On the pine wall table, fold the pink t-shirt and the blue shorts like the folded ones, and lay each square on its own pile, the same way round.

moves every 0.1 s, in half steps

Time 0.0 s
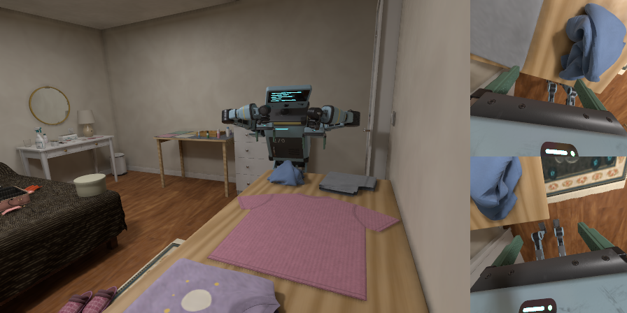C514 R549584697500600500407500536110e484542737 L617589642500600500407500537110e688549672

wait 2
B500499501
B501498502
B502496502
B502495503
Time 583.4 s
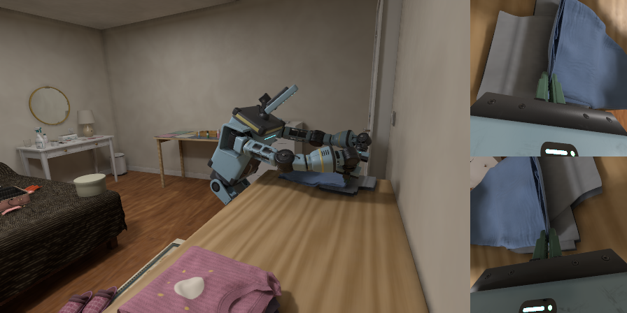C514 R645623581518579558582520447005e560588569 L672624622454579459418480554005e640583697

R506526493504502509500 L508524499507498508500
R502518495502502506500 L503514501506498504500
R501508497501500504500 L501506504e488478468
hold
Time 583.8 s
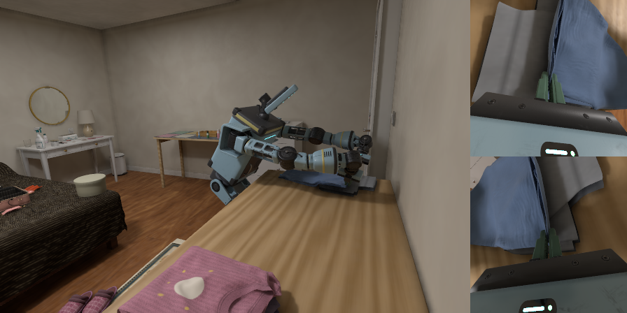C514 R646626581516578560581524447005e564585573 L672626622452578461419476553005e636577686

L501502502
hold
L503500501500500500500
hold
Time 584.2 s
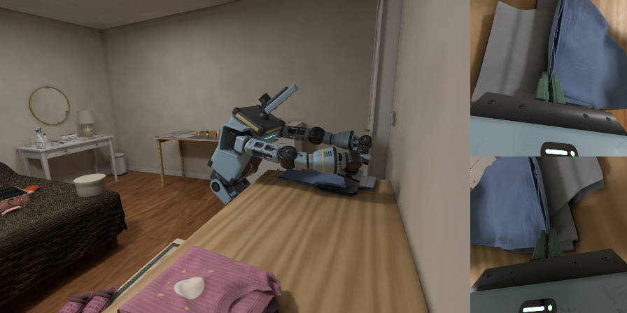C514 R646626581516578560581524447005e565584574 L673626622452578461419476553005e635576686

hold
hold
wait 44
R499502498497500499510 L503502501499500498510e509512512
R501502497497500497507 L504502500499500496507e513520523
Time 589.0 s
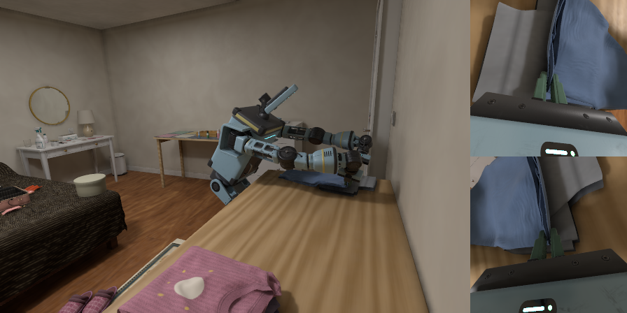C514 R646626580516579559581523446013e564585574 L673626622452579461419477553014e636577686

R503500497499500496500 L504502500499500496500e513516523
R506498498499500496505 L503498497497500497505e509508512
R505498496496500495500 L505498496497500497500
R505500496496500495506 L505500496499500496506
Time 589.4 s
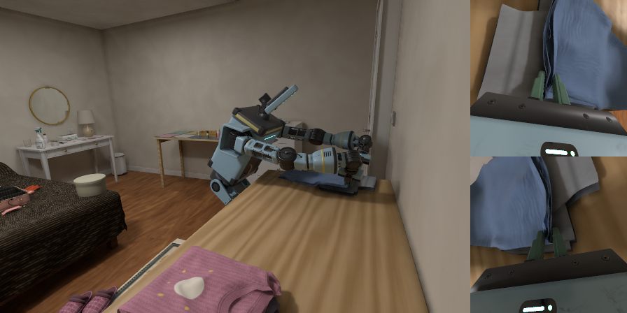C514 R647626580519579558582520446022e564586572 L674626621454579460418480554023e637579689

R507502495499500496500 L507500495499500496500
R507500495499500496500 L507500495497500497500
R509498495495500493500 L509500495495500493500
R510500494495500491503 L510500494495500491503
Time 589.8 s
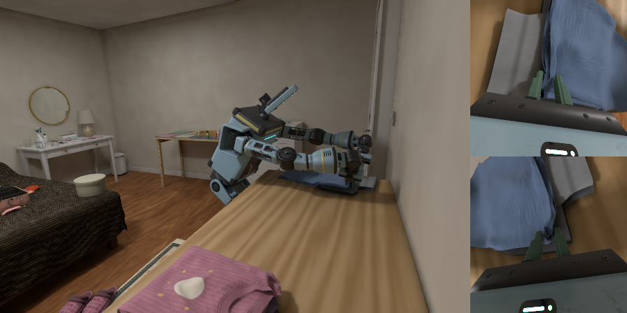C514 R649626578522580556583515446026e563586572 L676626620458580458417485554026e637579689

R512500493494500490500 L512500493494500490500
R514498492492500490500 L514498491492500490500
R514498491492500490500 L514498491491500488500
R512496493493500488500 L512496491493500488500
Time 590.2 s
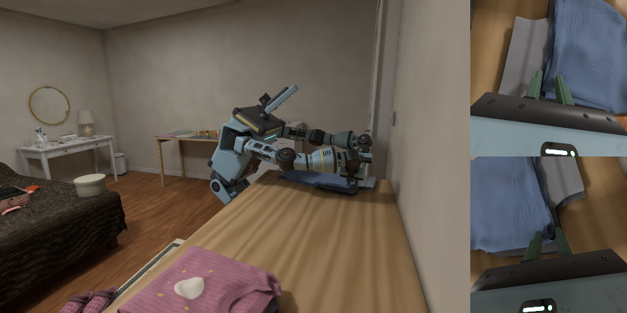C514 R652626577528581551583506445026e563586571 L678626618464581453417495555026e639581693

R509496495494500490500 L510496494494500490500
R507494495495500491504 L509494495495500491504
R505488496495500491500 L504490499495500493500
R504482499495500493505 L502482499495500493500
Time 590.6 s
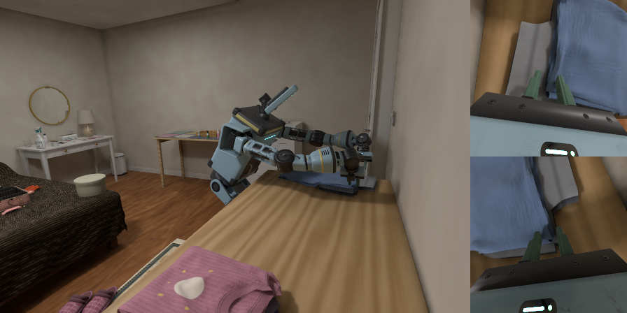C514 R653624576534581548583498445031e560588569 L680624617469581450416502555030e640583697

R502472499495500493500 L502472499495500493500
R502466499495500493500 L501466497495500493500
R502462499498500494500 L502462499496500495500
R502460499498500494500 L500462500496500495503
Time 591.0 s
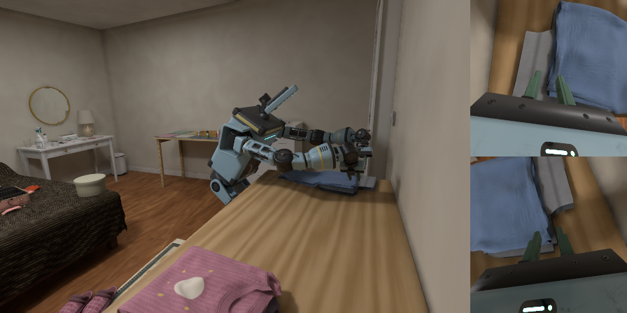C514 R653616576537581546583492445031e558586567 L680616617473581447417508555030e642583701

R500474500 L500476500
L500492500
hold
hold
hold
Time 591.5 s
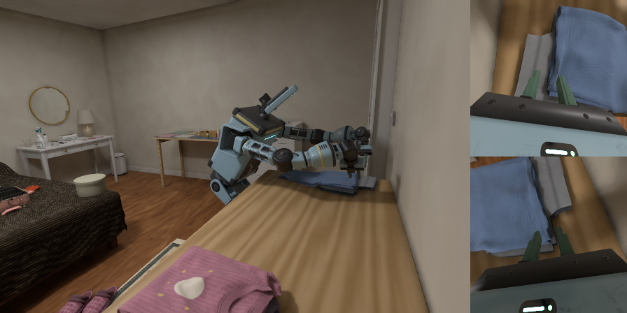C514 R653614576538581545583491445031e558585566 L680614617474581447417509555033e642582702

R500500500
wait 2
B497501500
B486502500
B472505500
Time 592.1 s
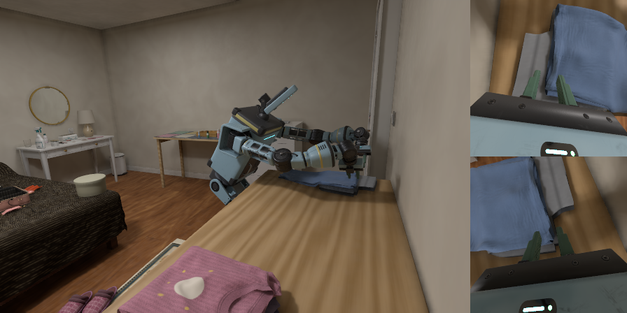C514 R651615578538581546583492445031e556585567 L678615619473581447417508555033e641582703

B458508501
B448509501
B442510501
B442510501
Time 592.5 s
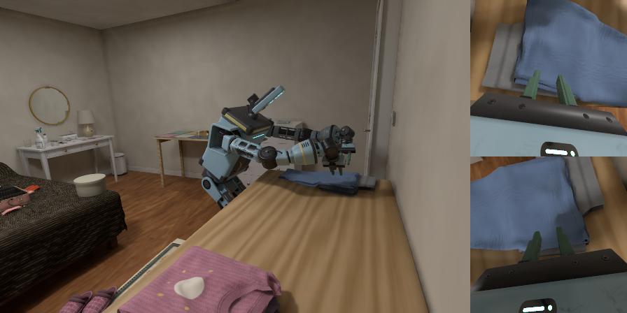C514 R634614594538580546583491445031e541585581 L660614635474581447417509554033e625582718

B445510501
B453509501
B463507501
B477504500
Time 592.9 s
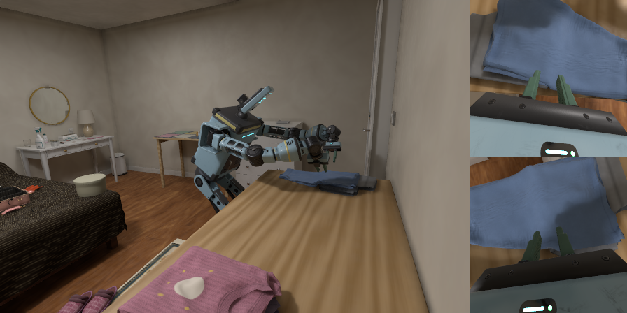C514 R619614608538581545583491446031e525585596 L646614649474581447416509554033e609582732

hold
hold
hold
hold
